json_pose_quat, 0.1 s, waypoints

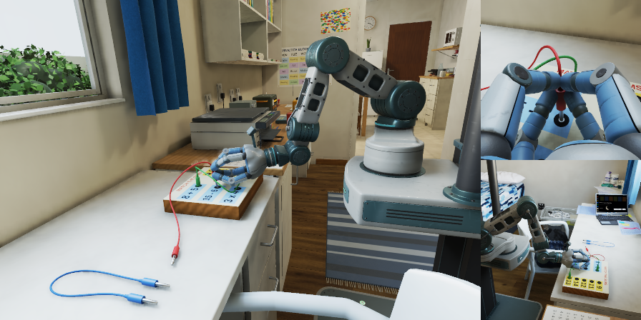R 557 53 857, 91 37 -16, 16 -70 -70, 12, tips 0 -12 155, 11 0 154, 0 18 157, -19 0 157. Base. Camera 198 800 1140, 33 -90 -30, -94 -33 -5
{"arm": {"position": [0.557, 0.053, 0.857], "rotation": [0.359, -0.746, 0.150, -0.541], "gripper": 0.012, "thumb": [0.000, -0.012, 0.155], "index": [0.011, 0.000, 0.154], "middle": [0.000, 0.018, 0.157], "ring": [-0.019, 0.000, 0.157]}, "base": [0.000, 0.000, 0.000]}

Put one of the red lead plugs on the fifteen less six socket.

{"arm": {"position": [0.556, 0.052, 0.855], "gripper": 0.008, "thumb": [0.000, -0.015, 0.156], "index": [0.014, 0.000, 0.155], "middle": [0.000, 0.014, 0.155], "ring": [-0.015, 0.000, 0.155]}}
